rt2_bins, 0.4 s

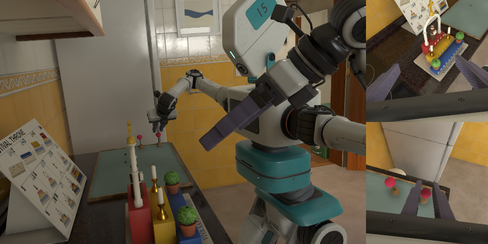R 350 -506 99, 4 -76 -64, -100 -5 0, 25. L 411 437 310, 50 -59 -64, -76 -64 0, 128. Base. Camera 630 914 450, -27 -94 -22, -95 30 -8

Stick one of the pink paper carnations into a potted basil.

0 128 125 115 128 128 128 205 128 128 128 128 128 128 0 128 128 128
